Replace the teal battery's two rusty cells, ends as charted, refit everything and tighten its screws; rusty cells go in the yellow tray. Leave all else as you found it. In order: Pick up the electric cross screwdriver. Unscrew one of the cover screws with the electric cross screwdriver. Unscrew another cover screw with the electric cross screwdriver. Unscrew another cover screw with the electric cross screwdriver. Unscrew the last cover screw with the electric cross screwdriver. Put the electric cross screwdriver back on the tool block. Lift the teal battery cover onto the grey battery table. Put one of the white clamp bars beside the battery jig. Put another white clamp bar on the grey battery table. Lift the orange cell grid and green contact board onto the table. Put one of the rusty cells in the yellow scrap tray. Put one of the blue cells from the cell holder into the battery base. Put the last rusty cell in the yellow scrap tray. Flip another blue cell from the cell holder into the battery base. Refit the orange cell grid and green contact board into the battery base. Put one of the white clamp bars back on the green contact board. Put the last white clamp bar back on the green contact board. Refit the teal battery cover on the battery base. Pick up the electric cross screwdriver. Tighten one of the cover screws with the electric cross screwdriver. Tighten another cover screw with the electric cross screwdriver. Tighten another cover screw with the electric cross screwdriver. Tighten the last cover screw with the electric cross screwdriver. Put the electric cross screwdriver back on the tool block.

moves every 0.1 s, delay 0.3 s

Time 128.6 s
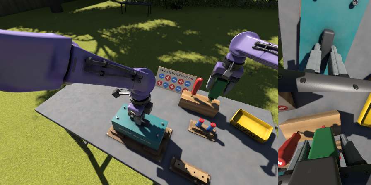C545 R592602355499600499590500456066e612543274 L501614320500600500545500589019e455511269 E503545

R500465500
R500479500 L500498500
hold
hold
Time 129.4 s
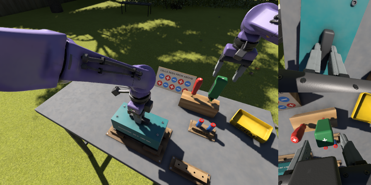C545 R592583355499600499590500456066e608537273 L501611320500600500545500589019e454510268 E503545

R463492485500476500500e502498496 L500447500
R446500477500470500500e503499496 L500434499e471492490
R435507471501466500500e504500496 L498426499e460496500
R432510467500465500500e501499497 L493427503e453502510
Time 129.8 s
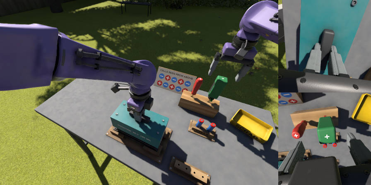C546 R589581353499600499593500464094e608536273 L501606320500600500545500589019e453509266 E503545

R433510463500464500500e501499498 L474449514e455505512
R435509459500464500500e499499500 L454476524e457507511
R437509456500464501500e498499501 L439502531e459509510
R437509454500464501500e495498504 L434516533e461511510
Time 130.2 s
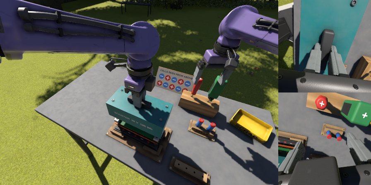C545 R568583344500600499600500503094e609535272 L500582320500600500545500589019e442507265 E503545

R438509453499464501500e491497507 L433523533e463514510
R438509452499464500500e487497511 L434525533e464516510
R440511453500463500500 L434525533
R443516456500463501500 L434524534
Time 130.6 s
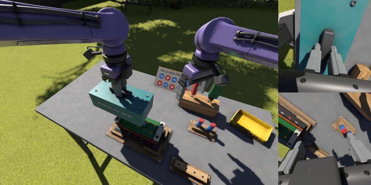C545 R547586329500600500590499544094e608535272 L481581330500600500545500589019e427510268 E503545

R456532466500466501500 L434526533
R471548477499470501500e492522524 L437529532
R486562488499480501500e498531524 L447542527
R495565495499489501500e501533521 L461554521
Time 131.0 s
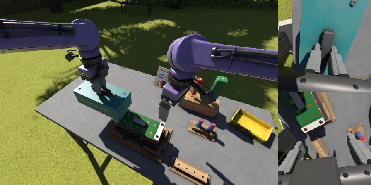C545 R527590314501600501564499577094e603534276 L458590341500600500545500589019e416516272 E503545

R499556499e501527515 L477561512
R500541499e500520511 L490558505e499516517
R500523499 L498545501
L501531499
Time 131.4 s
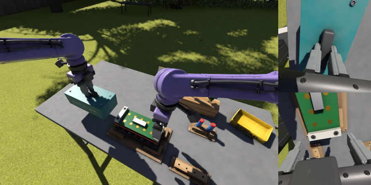C545 R522610309500600500545500590094e601542283 L441605350500600500545500589019e407524276 E503545

L501516499
hold
R500500500
hold
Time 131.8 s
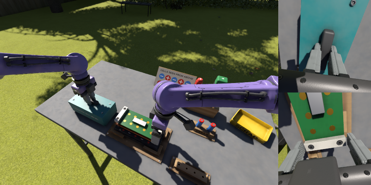C545 R522618309500600500544500590094e601547286 L439620351500600500545500589019e407529282 E503545

hold
R500500500500500500484 L501500500500500500540
L501500500500500500540
L500500500500500500540
L500500500500500500540
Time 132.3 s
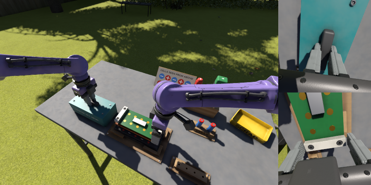C545 R522618309500600500544500590094e601547286 L439621350500600500545500589019e407529282 E503545

L500500500500500500535
hold
hold
hold
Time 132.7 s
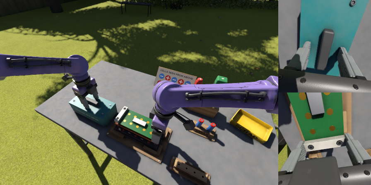C545 R522618309500600500544500590085e601547286 L439621351500600500545500589059e407529282 E503545

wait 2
R500490500 L500487499
R500479500 L500472499
R500469500 L501451499
R503469499 L505440497
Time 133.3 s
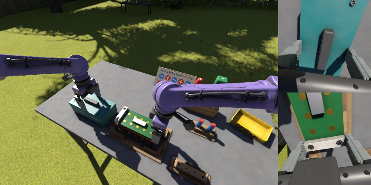C545 R522618309500600500544500590085e601547286 L439621351500600500545500589094e407529282 E503545

R516480501e513497488 L520444490
R533496504e526509484 L538457481
R550516506e538523479 L554476473
R558533507e542530476 L563488469
